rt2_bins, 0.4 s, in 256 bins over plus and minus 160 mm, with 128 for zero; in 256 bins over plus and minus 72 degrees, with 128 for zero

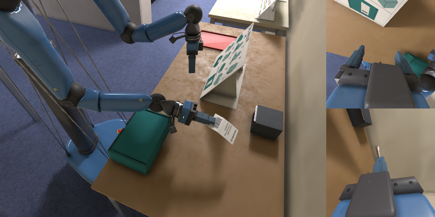R 667 -199 956, 97 -15 -17, 16 -7 98, 0. L 578 98 992, 10 -14 -99, 0 -99 14, 90. Base. Camera 543 -669 1547, -9 65 -75, 99 13 0

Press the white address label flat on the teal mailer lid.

0 128 128 128 128 128 128 255 128 128 128 128 128 128 10 61 112 120
